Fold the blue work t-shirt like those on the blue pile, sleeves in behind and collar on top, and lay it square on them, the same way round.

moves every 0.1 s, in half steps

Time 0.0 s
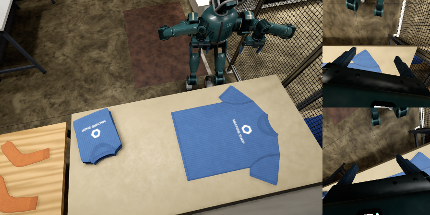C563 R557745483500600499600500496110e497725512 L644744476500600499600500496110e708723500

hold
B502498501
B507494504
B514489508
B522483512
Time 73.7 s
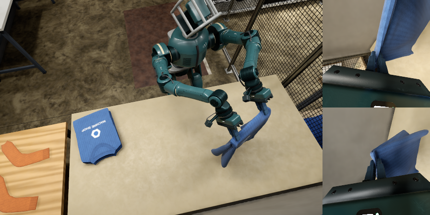C563 R574697307546564439461576552006e497695384 L613698337547564439461577551007e614680439

B491472494
B490470494
B490469493
B490468493
B490467493
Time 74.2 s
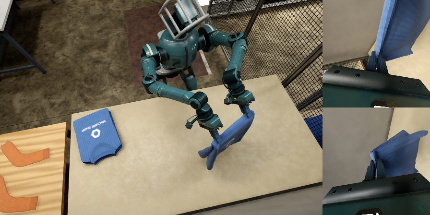C563 R552697305544564437463577553006e478695383 L592698334545564438463577552007e597680436

B489465493
B488464492
B488463492
B488462492
B488461492
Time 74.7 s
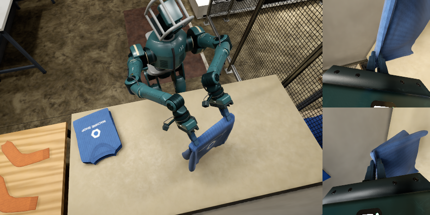C563 R526697303542564436464577554006e455695383 L567698330543564437464577553007e575680433

R499500498500500500500 B488461491
B488460491
B487460491
B487459491
B487459491
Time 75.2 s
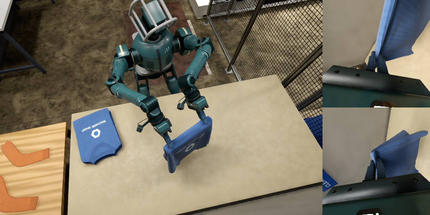C563 R498697301540564435466576555006e429695384 L539698327541564435466577554007e551680429

B487459491
B487458491
B487458491
B487458491
B487458491
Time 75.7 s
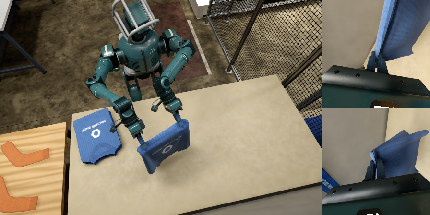C563 R468697301538565434468576556006e403695385 L511698325539564434468577555007e526680427

B487459491
B487459491
B487460492
B487460492
B487460491
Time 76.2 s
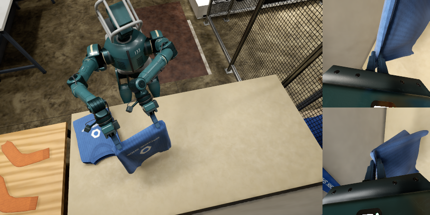C563 R440697301536565432470576557006e377695388 L483698324537564433470577556007e501680425

B488461491
B488462492
B488463492
B488463492
B489465493
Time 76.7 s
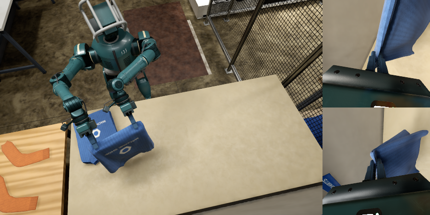C563 R413697302534564431471576558006e353695391 L457698324535564432471577557007e478680425

B490466493
B490468493
B490468493
B490470493
B491471494
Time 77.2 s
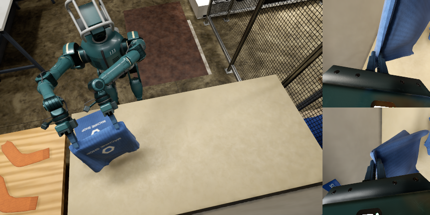C563 R391697304532564431473576558006e332695394 L435698325533564431473577558007e458680425

B492473494
B492474495
B492476495
B493478495
B494480495
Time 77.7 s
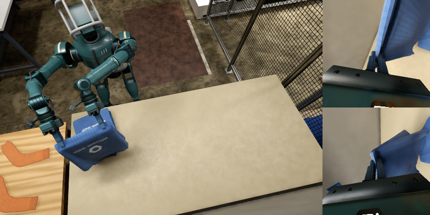C563 R374697306531564430474576559006e317695397 L419698326532564430474577559007e443680425

B494481496
B495482497
B495485497
B496487497
B497489497
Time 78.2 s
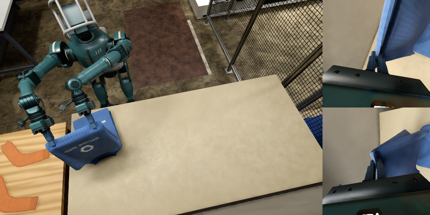C563 R363697307530564430475576559006e306695399 L408698326531564430475577559007e433680425

B497490498
B498493498
B498495499
B499497499
hold
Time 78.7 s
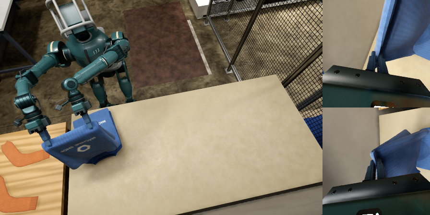C563 R359697307529564429475576559006e302695400 L404698326530564430475577559007e429680425

hold
hold
hold
hold
hold
